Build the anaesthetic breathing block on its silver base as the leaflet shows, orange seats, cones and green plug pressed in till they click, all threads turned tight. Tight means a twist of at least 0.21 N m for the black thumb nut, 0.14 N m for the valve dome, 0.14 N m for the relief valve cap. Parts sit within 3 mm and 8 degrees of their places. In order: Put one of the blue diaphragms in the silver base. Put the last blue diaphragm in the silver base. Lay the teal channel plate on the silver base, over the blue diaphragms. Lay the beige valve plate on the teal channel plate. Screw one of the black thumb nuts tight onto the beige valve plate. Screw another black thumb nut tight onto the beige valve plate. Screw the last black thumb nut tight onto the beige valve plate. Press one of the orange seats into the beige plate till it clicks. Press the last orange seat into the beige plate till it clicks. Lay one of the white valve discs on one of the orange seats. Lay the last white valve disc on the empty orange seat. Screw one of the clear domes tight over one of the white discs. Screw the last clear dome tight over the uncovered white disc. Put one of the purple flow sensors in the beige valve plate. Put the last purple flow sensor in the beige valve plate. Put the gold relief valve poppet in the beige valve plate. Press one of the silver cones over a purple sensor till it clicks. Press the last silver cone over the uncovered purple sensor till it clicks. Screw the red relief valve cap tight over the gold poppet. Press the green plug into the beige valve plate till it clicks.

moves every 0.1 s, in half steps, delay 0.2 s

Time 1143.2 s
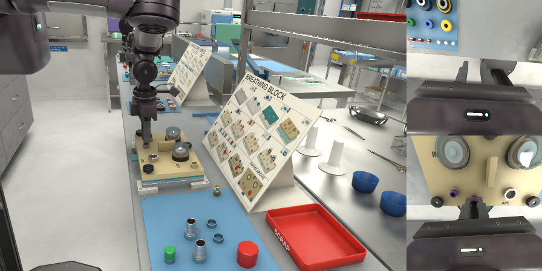C524 R466599461500600500527500404014e482500395 L436577550500600500528500404027e366493564

R500500496500602498500e500500500
R500500498500594498500e500498502
R498500498500558500500
hold
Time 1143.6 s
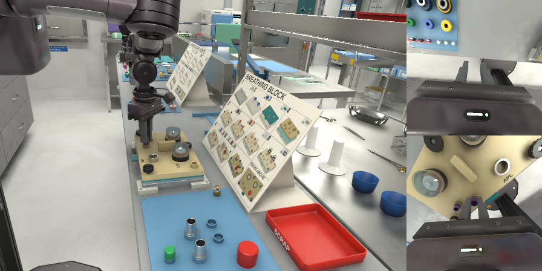C524 R466599461500600500452500412014e482502395 L436577550500600500528500404027e366493564

hold
R500500496500500500500
hold
R498506498
R498512498500500500510
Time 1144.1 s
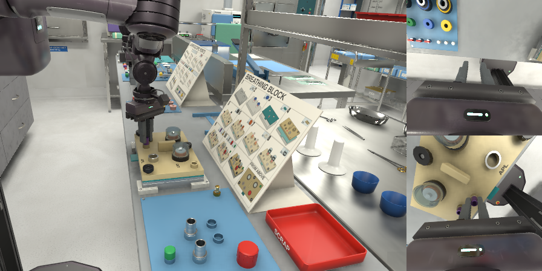C524 R466599461500600500438500422014e482503395 L436577550500600500528500404027e366493564

R500510498
R500502498
hold
hold
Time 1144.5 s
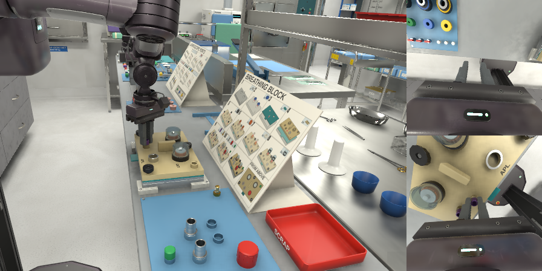C524 R466601461500600500438500422021e481504395 L436577550500600500528500404027e366493564

hold
hold
hold
R496498498
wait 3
R500482498
